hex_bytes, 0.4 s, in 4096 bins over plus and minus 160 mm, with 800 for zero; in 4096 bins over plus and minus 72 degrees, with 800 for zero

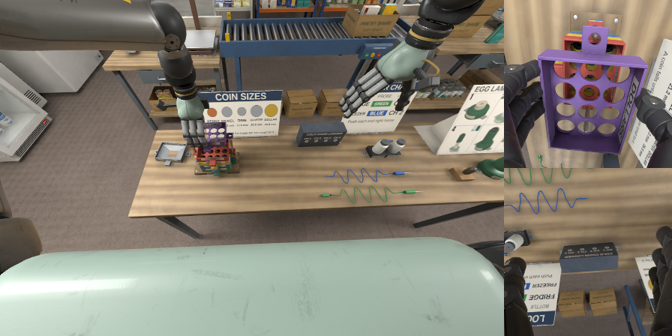R 323 297 372, 0 100 0, -100 0 -4, 126, tips 0 -75 145, 23 74 147, 0 74 147, -23 74 147. L -184 444 418, -1 100 -5, -4 5 100, 90, tips 0 56 145, 23 -51 147, 0 -51 147, -23 -51 147. Base. Camera 1441, 0 86 52, 100 0 0

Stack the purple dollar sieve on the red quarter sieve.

7FC8018018008008000008008008008008008008008008008008008008098238F37F57F3801686800800800800800800800800800800800800800800800
